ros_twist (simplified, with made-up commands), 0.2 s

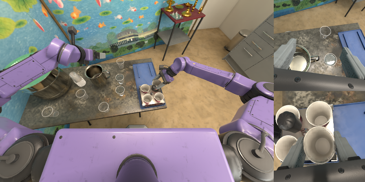R 459 -143 123, -14 56 -82, 97 24 0, 59. L 534 237 325, 73 -15 -67, -21 -98 0, 94. Base. Head 0 63. Camera 113 0 696, 45 0 -89, 0 -100 0

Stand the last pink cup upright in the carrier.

right_twist: {linear: {x: -0.002, y: -0.017, z: -0.030}, angular: {x: 0.19, y: 0.11, z: -0.13}}
right_gripper: {position: 0.058}
left_twist: {linear: {x: 0.000, y: 0.000, z: 0.000}, angular: {x: 0.00, y: 0.00, z: 0.00}}
left_gripper: {position: 0.094}
cmd_vel: {linear: {x: 0.000, y: 0.000}, angular: {z: 0.00}}
head: {pan: 0.00, tilt: 0.00}
